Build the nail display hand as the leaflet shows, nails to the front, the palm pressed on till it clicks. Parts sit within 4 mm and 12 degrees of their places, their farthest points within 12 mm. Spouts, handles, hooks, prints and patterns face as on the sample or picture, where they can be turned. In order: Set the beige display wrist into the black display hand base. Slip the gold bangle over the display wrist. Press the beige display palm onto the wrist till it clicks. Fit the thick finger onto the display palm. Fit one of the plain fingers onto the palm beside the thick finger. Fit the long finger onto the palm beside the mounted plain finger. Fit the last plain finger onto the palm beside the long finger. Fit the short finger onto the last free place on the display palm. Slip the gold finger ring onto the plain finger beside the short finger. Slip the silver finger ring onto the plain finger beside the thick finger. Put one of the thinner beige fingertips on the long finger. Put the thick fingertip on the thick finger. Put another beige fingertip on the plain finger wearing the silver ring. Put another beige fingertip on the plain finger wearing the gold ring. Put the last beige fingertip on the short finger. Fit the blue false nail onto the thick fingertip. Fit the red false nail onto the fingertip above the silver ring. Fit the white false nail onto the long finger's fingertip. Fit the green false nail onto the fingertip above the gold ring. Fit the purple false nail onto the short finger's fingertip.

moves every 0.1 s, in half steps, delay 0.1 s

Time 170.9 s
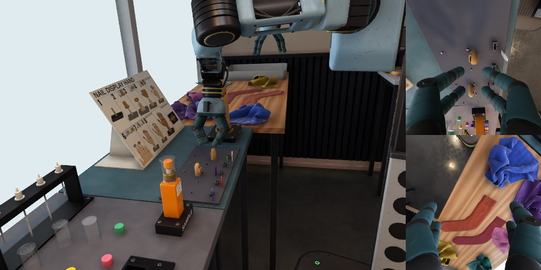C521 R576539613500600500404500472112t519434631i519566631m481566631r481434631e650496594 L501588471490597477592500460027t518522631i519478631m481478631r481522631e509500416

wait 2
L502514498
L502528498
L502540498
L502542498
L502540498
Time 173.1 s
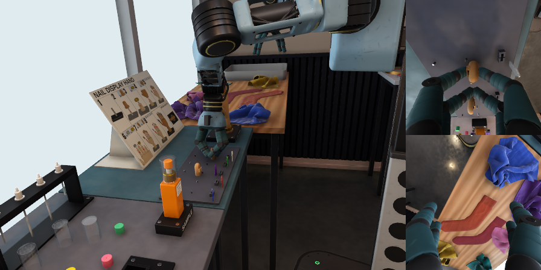C521 R576539613500600500404500472112t519434631i519566631m481566631r481434631e650496594 L501599471490597477592500460011t518513630i519485631m481495627r481505627e509505419

Lt500473484i500543468m500531475r500468475
Lm500532475
hold
L502496498
L502484498
L502466500
L502436504500494500500t500474485i500542469m500531476r500469476
L502410510500488500500
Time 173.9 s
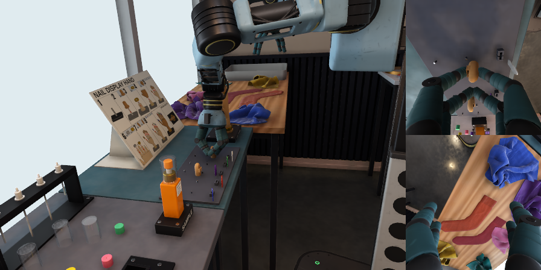C521 R576539613500600500404500472112t519434631i519566631m481566631r481434631e650496594 L501597471490597477592500460011t518512629i519485631m481496627r481505627e509504418

L505390524500474500500
L507382536498462500500
L508380552498446500500
L510384564498434502500e498460554
L510396572500426502500e500462564
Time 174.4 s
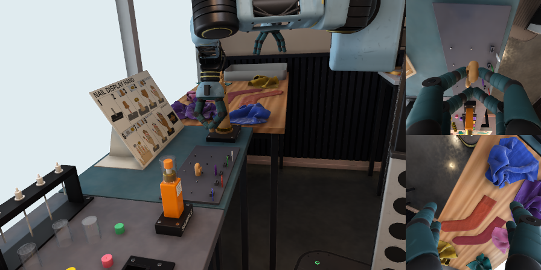C521 R576539613500600500404500472112t519434631i519566631m481566631r481434631e650496594 L502575477494597475598500480011t518512629i519485631m481496627r481505627e508496419

L512406576500422502500e502468568
L512418576500420500500e506472566
L512426574500418500500
L512436574500418502500
L514442572500418502500
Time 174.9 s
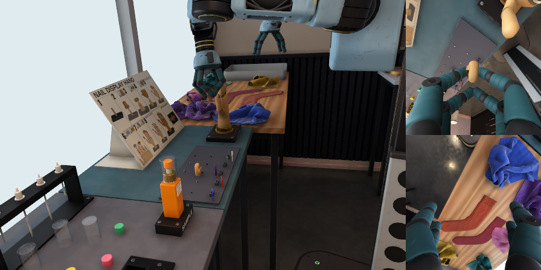C521 R576539613500600500404500472112t519434631i519566631m481566631r481434631e650496594 L504555494508597475593501537011t518512629i519485631m481496627r481505627e509489432

L514448572500420502500
L512452570500418500500
L512458570500418500500
L512462568500418502500
L514466566500420502500
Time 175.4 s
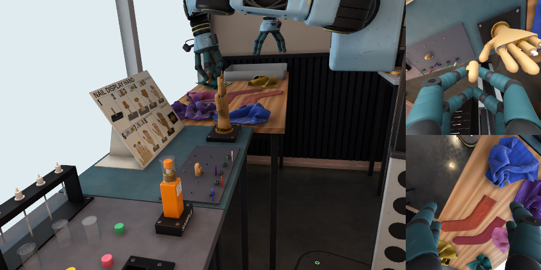C521 R576539613500600500404500472112t519434631i519566631m481566631r481434631e650496594 L507543510521596484554503584011t518512629i519485631m481496627r481505627e512486444

L514468564500420502500
L514472562500418500500
L514476562500418500500
L514480560500418500500
L516484558500418500500e515486532
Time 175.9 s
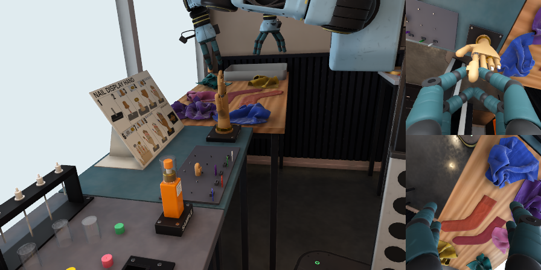C521 R576539613500600500404500472112t519434631i519566631m481566631r481434631e650496594 L510537525526597497496504600011t518512629i519485631m481496627r481505627e515484452

L516488556500418500500t500475486i500542468
L516492552500418500500
L517496547500418500500
L517502543500418500500
L517512535500420498500
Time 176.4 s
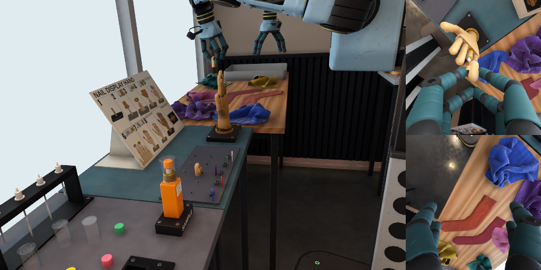C521 R576539613500600500404500472112t519434631i519566631m481566631r481434631e650496594 L513535538523597512439505579011t518513630i519485631m481496627r481505627e518481457

L517524523500422498500
L516538504500432498500
L514546486502444500500
L511546472502464500500
L507538468
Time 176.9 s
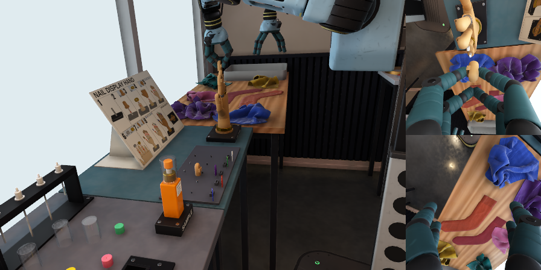C521 R576539613500600500404500472112t519434631i519566631m481566631r481434631e650496594 L516541543514597522407505536011t518513630i519485631m481496627r481505627e518479455

L505524476500494500500
hold
hold
hold
hold
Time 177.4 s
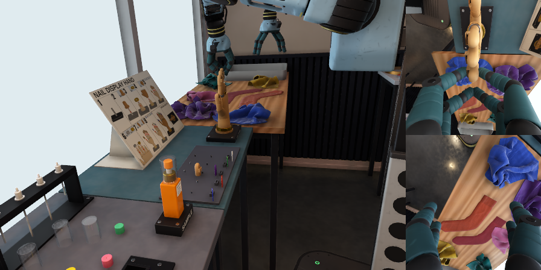C521 R576539613500600500404500472112t519434631i519566631m481566631r481434631e650496594 L517546540512596523404505529011t518513630i519485631m481496627r481505627e516480451

hold
hold
L500498494
L500498494
hold
hold
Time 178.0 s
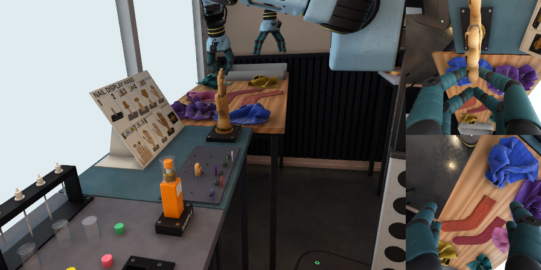C521 R576539613500600500404500472112t519434631i519566631m481566631r481434631e650496594 L517546539512597523404505529011t518513630i519485631m481496627r481505627e516480451

hold
L502502496500500498500
L502506498498502496500t500475487i500542467
L502510498
L502514498
L502516496
L502516496
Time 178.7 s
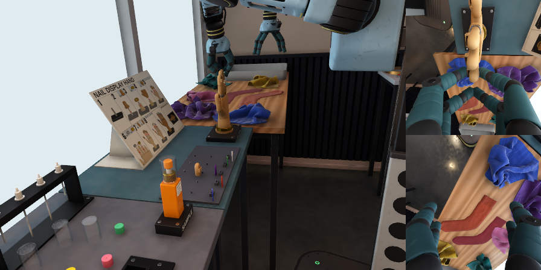C521 R576539613500600500404500472112t519434631i519566631m481566631r481434631e650496594 L517548539514597522405507530011t518513630i519486630m481496627r481505627e516481452

Li500541469m500530477r500470477
hold
L500504496
hold
hold
L500506496
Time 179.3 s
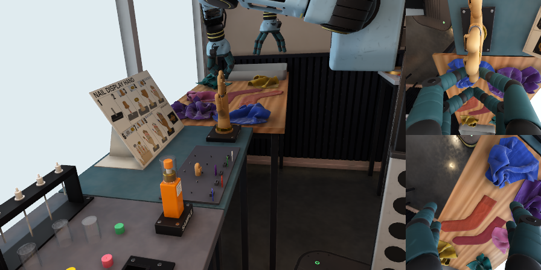C521 R576539613500600500404500472112t519434631i519566631m481566631r481434631e650496594 L517549539514597522405507530011t518513630i519486630m481495627r481505627e516482452

L500510496
L500514496
L500516496
hold
hold
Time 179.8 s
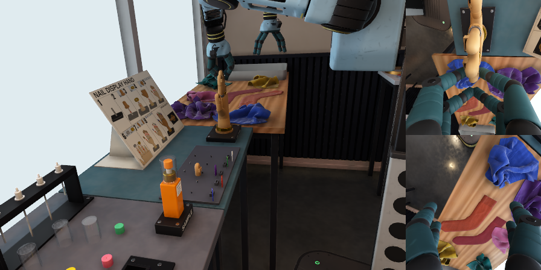C521 R576539613500600500404500472112t519434631i519566631m481566631r481434631e650496594 L517550539514597522405507529011t518513630i519486630m481495627r481505627e515482452

Lt501475487i499542468
L500514496502498500500
Li499542467m500531476r500469476
hold
Lt500473484i500541471
L500512496
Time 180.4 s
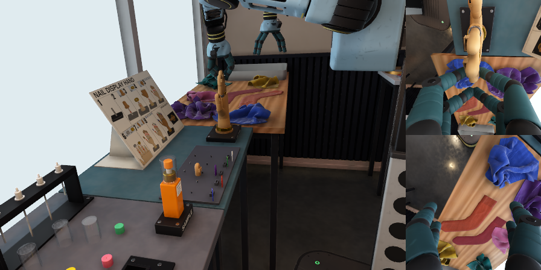C521 R576539613500600500404500472112t519434631i519566631m481566631r481434631e649496594 L517550539513597523404506529011t518512629i519486630m481496627r481505627e515482452

L500508496
L502502496t501479489i500534480m500525483r500475483
Lt500493497i500513495m500509495r500491495
Lt500501500i500499500m500499500r500501500
Lt500503500i500497500m500497500r500503500
Lt500504500i500496500m500496500r500504500
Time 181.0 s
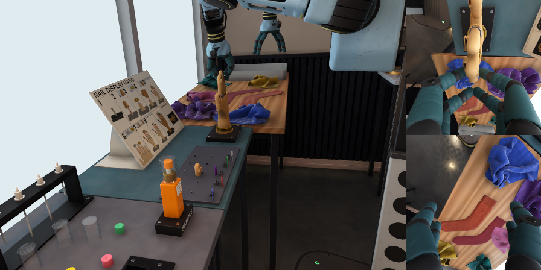C521 R576539613500600500404500472112t519434631i519566631m481566631r481434631e649496594 L517550539513597523404506529015t518514630i519484631m481494628r481507628e515482451

hold
L500500498
Lt500501501m500494502r500506502
L502496496t500502501m500492502r500508502
L502484496i500499500m500491503r500508503e504490504
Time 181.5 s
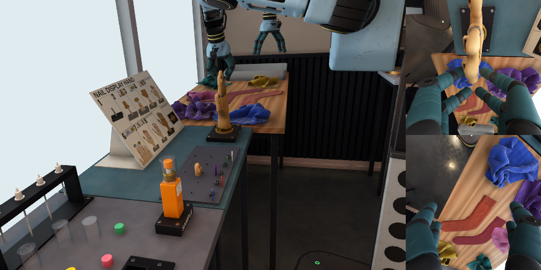C521 R576539613500600500404500472112t519434631i519566631m481566631r481434631e650496594 L517551539513596523404507529021t518518630i519480631m481489628r481512629e515482451

L502468496t500503501i500498500m500492502r500508502
L500450498i500498500m500494501
L500440496t501502500m500496501
L498440486498502500500i500499500r500502500
L493446472t500501500
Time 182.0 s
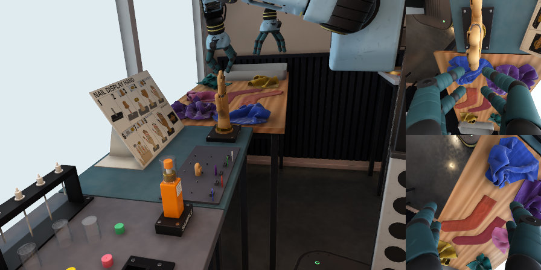C521 R576539613500600500404500472112t519434631i519566631m481566631r481434631e650496594 L517542539513596523404506529027t518521631i519478631m481479631r481521631e516478451

L486466444496502502500m500499500r500501500
L478488421494502504500
L473514403492502504500
L471530395490502504500
L471546391490504504500
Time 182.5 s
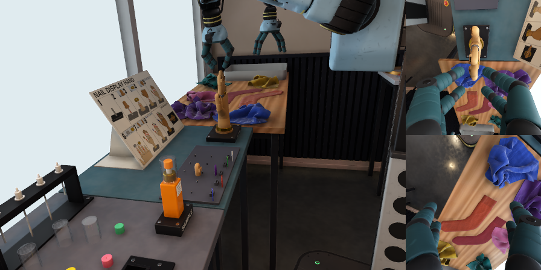C521 R576539613500600500404500472112t519434631i519566631m481566631r481434631e650496594 L513538525511597519405505530028t518522631i519478631m481478631r481522631e514474440

L471554389490504506500e490508422
L471562389490504506500e492512422
L471566389490502506500e496514424
L471570389490502504500
L471572389490504504500
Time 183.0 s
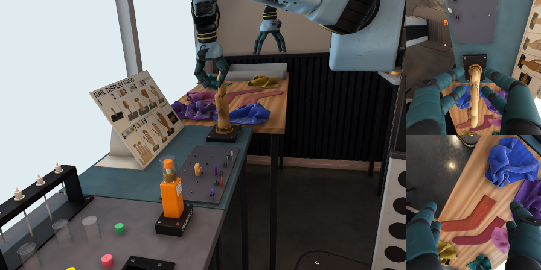C521 R576539613500600500404500472112t519434631i519566631m481566631r481434631e650496594 L506551502507599513405503532028t518522631i519478631m481478631r481522631e512476423

L469572391490504504500
L471574393492504506500e504546428
L471578395492502506500e506552432
L473580395492502506500e510560432
L473580397490502506500e514556436
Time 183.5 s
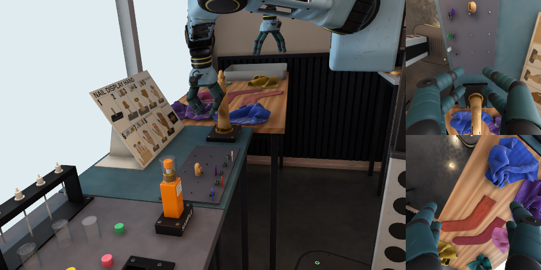C521 R576539613500600500404500472112t519434631i519566631m481566631r481434631e650497594 L500567479504600507406502534028t518522631i519478631m481478631r481522631e512485406

L473582399490502506500e518560437
L475580405492502506500e518546449
L477578415492502504500e517542459
L484562436e511534474
L491548458496502502500e508526488
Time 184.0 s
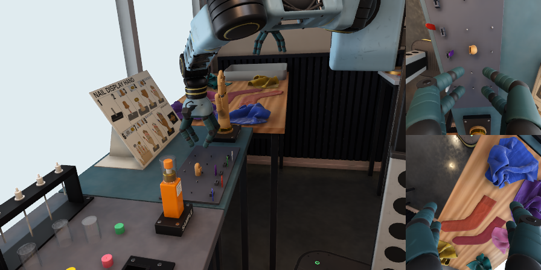C521 R576539613500600500404500472112t519434631i519566631m481566631r481434631e650496594 L494585458501600501406501535028t518522631i519478631m481478631r481522631e516496393

L495526478e504514496
hold
hold
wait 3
L502500502
hold
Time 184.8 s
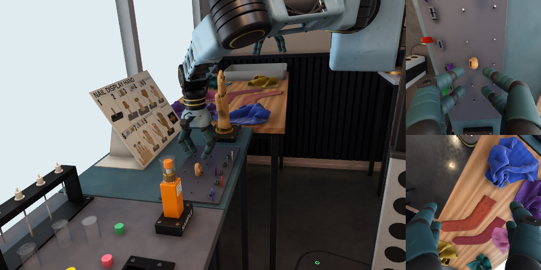C521 R576539613500600500404500472112t519434631i519566631m481566631r481434631e650496594 L492590454500600500407500536028t518522631i519478631m481478631r481522631e517499391

hold
hold
hold
L502512498
L502526498
L502540498
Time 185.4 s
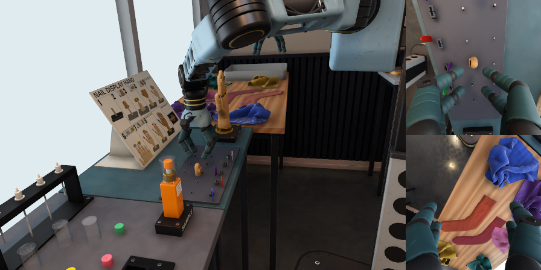C521 R576539613500600500404500472112t519434631i519566631m481566631r481434631e650496594 L493590455500600500407500536028t518522631i519478631m481478631r481522631e517500391

L502542500500500502500
L502540500
L502534500
L502524498
hold
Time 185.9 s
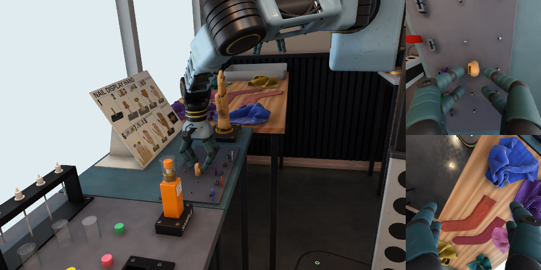C521 R576539613500600500404500472112t519434631i519566631m481566631r481434631e650496594 L493599455500600500407500536028t518522631i519478631m481478631r481522631e516502394

hold
Lt500494500i500506500m500506500r500494500
Lt500497499i500505499m500505499r500495499
Lt500486495i500521492m500521492r500479492
Lt500496500i500504500m500504500r500496500
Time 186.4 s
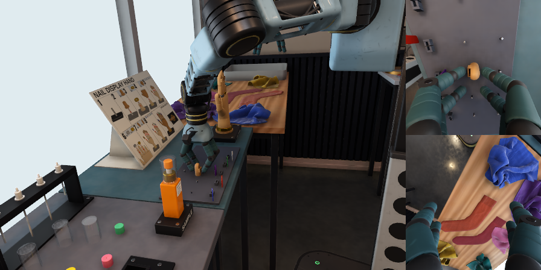C521 R576539613500600500404500472112t519434631i519566631m481566631r481434631e650496594 L493600455499600500407500536021t518518631i519481631m481481631r481518631e515503395

Lt500503501i500497501m500501501r500499501
Lt500501501i500501501m500496503r500504503
Lt500487494i500522490m500517492r500483492
Lt500474486i500538476m500535477r500465477
Lt500469481i500542467m500539468r500461468
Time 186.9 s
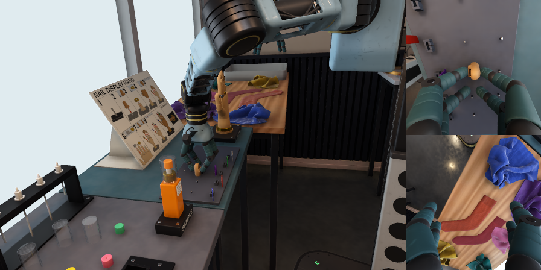C521 R576539613500600500404500472112t519434631i519566631m481566631r481434631e650496594 L493600455499600500407500536014t518516630i519486630m481490629r481510629e515503395

Lt500471483i500541468m500533472r500467472
Li500542467m500533472r500467472
hold
hold
L502484498
L502466500
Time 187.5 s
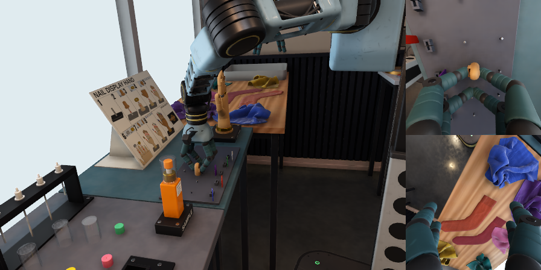C521 R576539613500600500404500472112t519434631i519566631m481566631r481434631e650496594 L493600455499600500407500536011t518514629i519487630m481495627r481504627e515503395

L502440502
L502418508
L503396522
L505382538500498498500
L508380556e489462522
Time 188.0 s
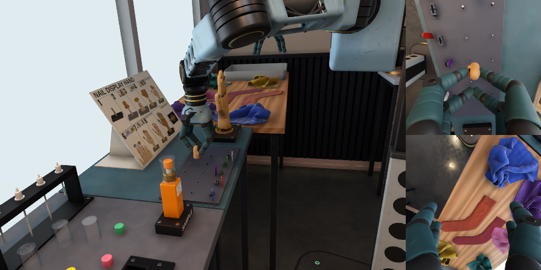C521 R576539613500600500404500472112t519434631i519566631m481566631r481434631e650496594 L493585457499600500407499536011t518514629i519487630m481495627r481504627e517499391

L510384572e479456545
L513392586
L515402596
L515410604500498498500
L517418610
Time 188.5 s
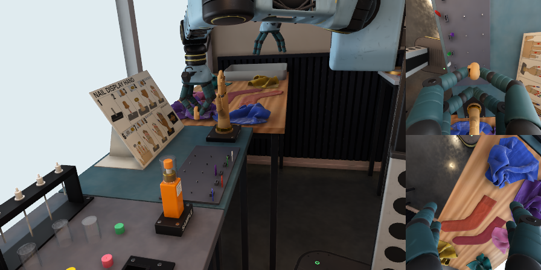C521 R576539613500600500404500472112t519434631i519566631m481566631r481434631e650496594 L495561474500600500406500535011t518514629i519487630m481495627r481504627e514491400

L518426616500498498500
L520434619500498498500
L522442621e496472620
L524448623500498498500e506474622
L526454625
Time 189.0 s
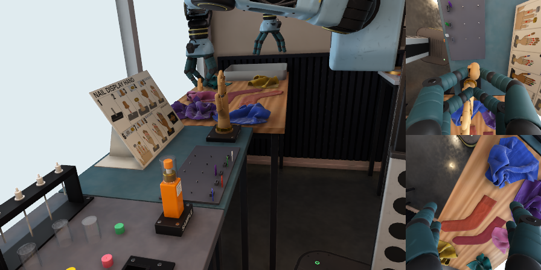C521 R576539613500600500404500472112t519434631i519566631m481566631r481434631e650496594 L499546500502600498406502533011t518514629i519487630m481495627r481504627e510484423

L528458627502498498500
L530466627
L532476627502498500500
L536488623502498500500
L540498617
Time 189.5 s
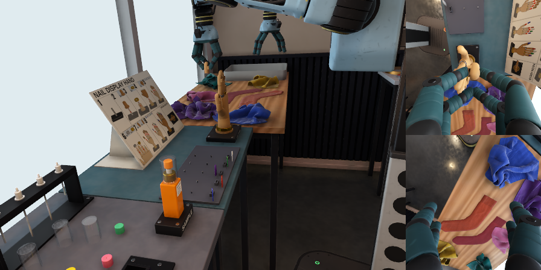C521 R576539613500600500404500472112t519434631i519566631m481566631r481434631e650496594 L505538528503600498405504532011t518514629i519487630m481495627r481504627e515481451

L545514601502498500500
L551530582502498500500
L550546548502498500500t501472485i500542466
L547554517
L536552491
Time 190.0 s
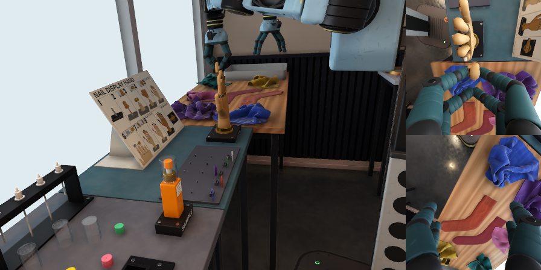C521 R576539613500600500404500472112t519434631i519566631m481566631r481434631e650496594 L515543548504600498405505531011t519514629i519487630m481495627r481504627e528487473

L527542479
L515524480
hold
L504502494
hold
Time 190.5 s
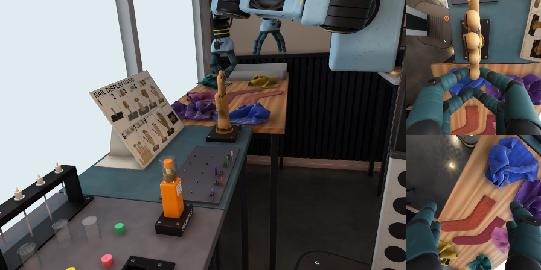C521 R576539613500600500404500472112t519434631i519566631m481566631r481434631e650496594 L520550545504600499405504531011t519514629i519487630m481495627r481504627e525489470

hold
hold
hold
L500498494
L500498494
L500498494
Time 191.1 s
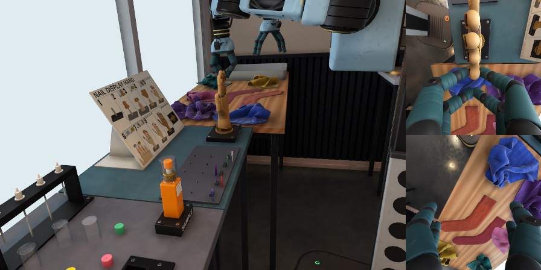C521 R576539613500600500404500472112t519434631i519566631m481566631r481434631e650496594 L520550545504600498405504531011t519514629i519487630m481495627r481504627e525489469

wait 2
L502502496
L502504496498502498500
L502510496
L502514498
L502516498
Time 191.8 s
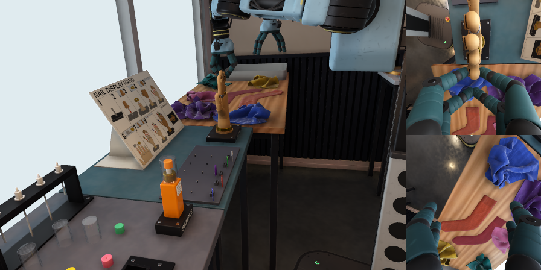C521 R576539613500600500404500472112t519434631i519566631m481566631r481434631e650496594 L520551545505600498405505532011t519514629i519487630m481495627r481504627e525489470

L502516498500500502500t499473485i501542465
L502516496
hold
hold
hold
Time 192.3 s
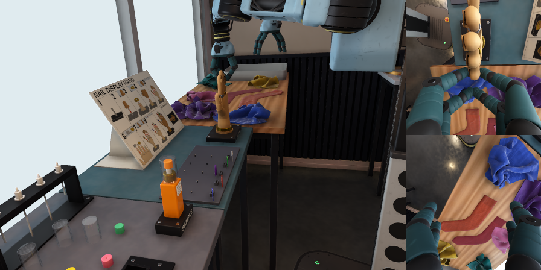C521 R576539613500600500404500472112t519434631i519566631m481566631r481434631e649497594 L520554545504600497405505532011t518514629i519487630m481495627r481504627e525491470

hold
L502504496
L502508498
L502512498
L500512496
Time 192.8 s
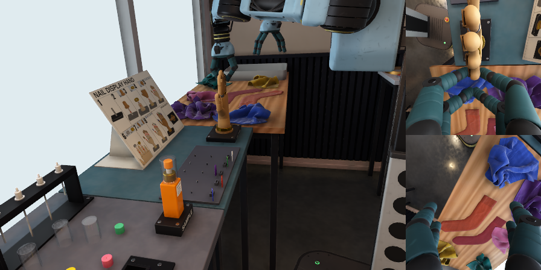C521 R576539613500600500404500472112t519434631i519566631m481566631r481434631e650496594 L520554545504600497405505532011t518514629i519487630m481495627r481504627e525491470

L500510496
L500510496
hold
hold
L500506496
L500502496t500479490i501535477m500527481r500473481
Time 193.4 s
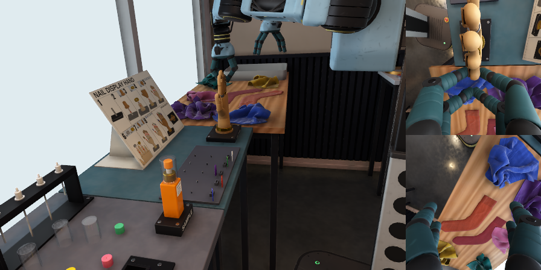C521 R576539613500600500404500472112t519434631i519566631m481566631r481434631e649496594 L520555545504600497405505532011t518514629i519487630m481495627r481504627e525491471

Lt500492497i500513494m500510495r500490495
Lt500501500i500499500m500499500r500501500
Lt500503500i500497500m500497500r500503500
L502502496t500503500i500497500m500497500r500503500
hold
Lt500502500i500499500
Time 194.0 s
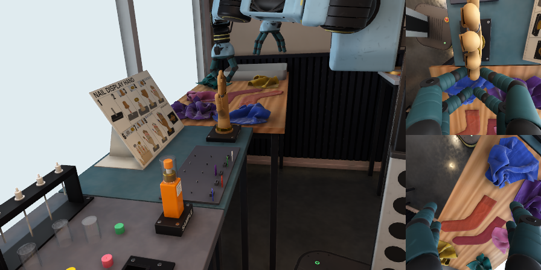C521 R576539613500600500404500472112t519434631i519566631m481566631r481434631e650496594 L520555545504600497405505532017t518517629i519484630m481492628r481508628e525491470

Lt500501500m500496500r500504500
L502496496t500500501i500498501m500492502r500508502
L502484496t500501502i500497501m500491503r500509503
L500468496t501499502i500503501m500497503r500503503
L500450496t501497501
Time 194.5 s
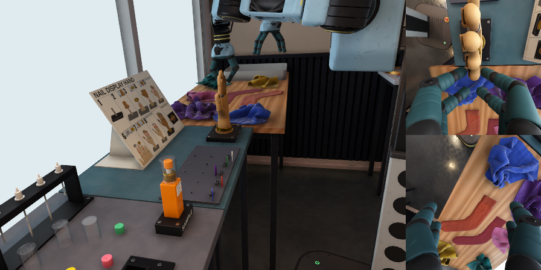C521 R576539613500600500404500472112t519434631i519566631m481566631r481434631e650496594 L520555545504600497405505532021t518519630i519482631m481485629r481514629e525491470

L500438494t500495500m500502501
L500430486t500491497i500512496m500512496r500488496
L497428472502498500500t500499500i500501500m500501500r500499500
L492436446504496500500t500501501r500502501
L489448418504494498500r500505502
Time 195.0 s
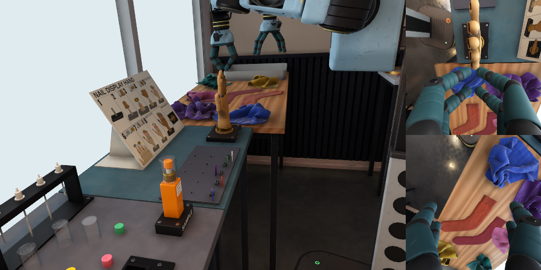C521 R576539613500600500404500472112t519434631i519566631m481566631r481434631e650496594 L519542544504600498405504531006t519512630i519490629m481490629r481509629e524485468

L485468392506492498500e447470390
L482486376506490498500e450474373
L482506368508488498500e456488363
L482518366506488498500
L482528366506490498500
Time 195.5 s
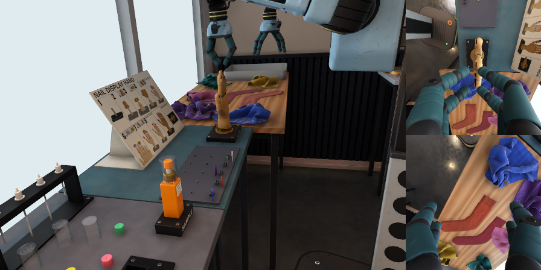C521 R576539613500600500404500472112t519434631i519566631m481566631r481434631e650496594 L516536522504600503403503526012t519515631i519486631m481486631r481514631e514478444

L482536368506490498500
L482542368506490498500
L482544370506490498500
L482548370506490500500
L482550372506490500500
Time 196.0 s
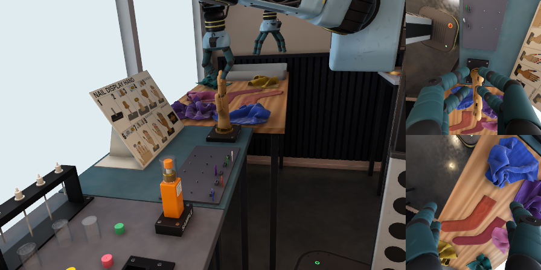C521 R576539613500600500404500472112t519434631i519566631m481566631r481434631e650497594 L512542498504599509402503519012t519515631i519486631m481486631r481514631e511483413

L484554374506490500500
L484556376506490500500
L484558376506490500500
L484560378506490500500
L484560378506490500500
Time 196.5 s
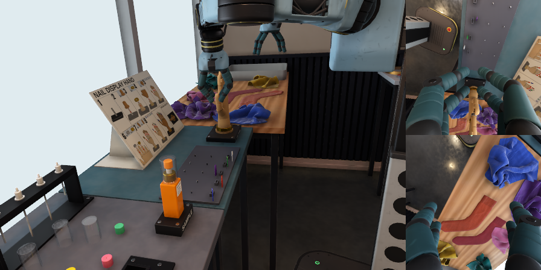C521 R576539613500600500404500472112t519434631i519566631m481566631r481434631e650497594 L508554469503599516401502511012t519515631i519486631m481486631r481514631e522493385

L484562380504490500500
L484564382506490502500
L484566384504490502500
L484570386506490502500e591528451
L487570390504490502500e581528463
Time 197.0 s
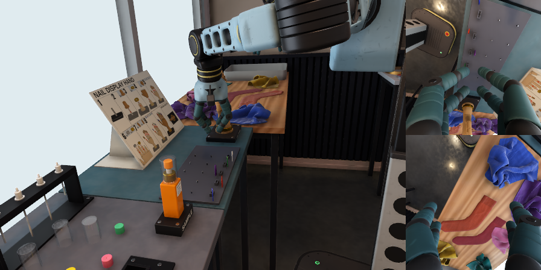C521 R576539613500600500404500472112t519434631i519566631m481566631r481434631e649497594 L504568443502598522400501503012t519515631i519486631m481486631r481514631e542502366

L487572398504492502500e567518472
L489572410504492502500e549512482
L492562432
L495548458502496502500
L499528480
